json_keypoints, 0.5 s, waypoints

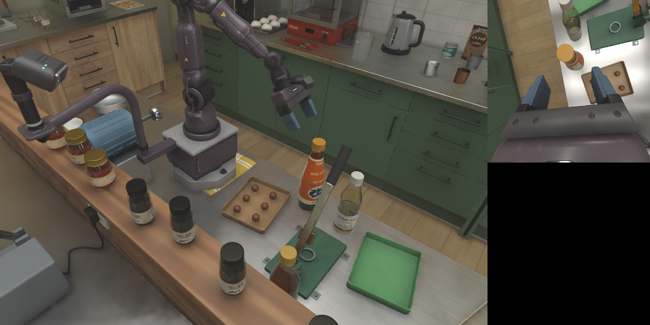R 321 112 313, 60 8 -80, 2 -100 -9, 71. Camera 782 -612 832, -54 56 -63, 72 69 1
{"arm": {"points": [249.3, 101.8, 408.9, 320.3, 157.2, 317.4, 321.7, 66.6, 308.9]}}

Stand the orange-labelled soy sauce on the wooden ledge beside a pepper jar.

{"arm": {"points": [286.1, 109.0, 358.3, 358.6, 164.4, 268.0, 370.1, 74.1, 267.8]}}
